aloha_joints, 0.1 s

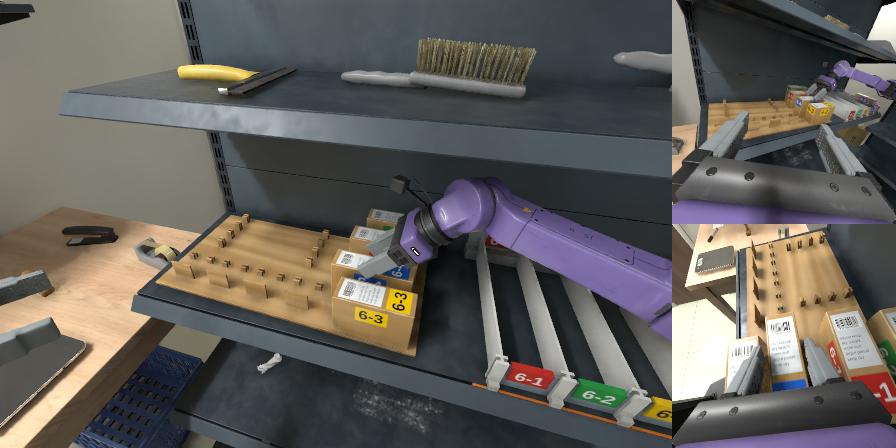R joints 100 47 91 95 99 66 -45, 574 -66 1021, 23 67 -70, 95 -32 0, 56. L joints 106 126 88 127 144 59 -83, 393 367 1102, 67 -74 -9, -74 -67 0, 94. Torso joints 665. Base. Head 0 34. Camera 139 0 1399, 82 0 -57, 0 -100 0
[1.845, 2.201, 1.539, 2.221, 2.518, 1.027, -1.444, 1.00, 1.747, 0.812, 1.589, 1.658, 1.721, 1.147, -0.783, 0.59, 0.665, 0.000, 0.000, 0.000, 0.001, 0.602]

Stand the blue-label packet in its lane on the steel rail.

[1.845, 2.201, 1.538, 2.221, 2.518, 1.027, -1.444, 1.00, 1.744, 0.811, 1.588, 1.651, 1.722, 1.147, -0.790, 0.59, 0.665, 0.000, 0.000, 0.000, 0.000, 0.601]
